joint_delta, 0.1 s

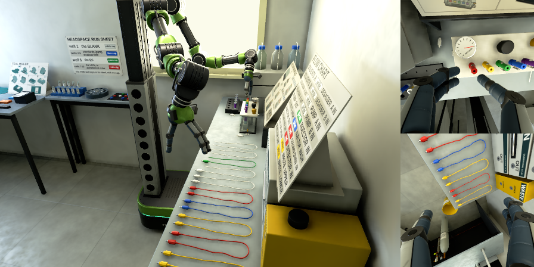R joints 65 58 40 -25 -108 -46, 345 -879 321, 17 -27 -95, 91 -33 25, 126, tips 0 -75 146, 12 74 147, -12 74 147. L joints -9 20 81 46 -99 93, 571 47 187, 1 -9 -100, -24 -97 8, 32, tips 0 27 145, 12 -22 146, -12 -22 147. Torso joints 825. Base. Camera 499 -1582 757, -13 87 -47, 99 13 -3

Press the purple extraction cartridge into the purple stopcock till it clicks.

R501497505500499499500 L492486541461399335497t500497500i500500500m500499500 B500500500
